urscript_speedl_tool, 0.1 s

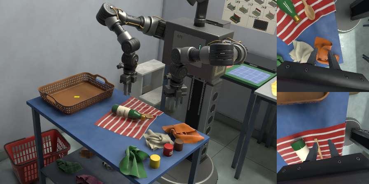R -5 854 1618, -1 100 0, 53 0 85, 34. L 236 815 1408, 0 100 0, 96 0 29, 34. Base. Camera 947, 3 47 88, 100 -7 0

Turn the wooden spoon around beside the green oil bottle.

speedl(in_tool([-0.087, -0.075, 0.094, 0.01, -0.04, 0.05]), a=5) # right
rq_move(177) # right
speedl(in_tool([0.000, 0.000, 0.000, 0.00, 0.00, 0.00]), a=5) # left
rq_move(176) # left
set_base([0.000, 0.000, 0.00])
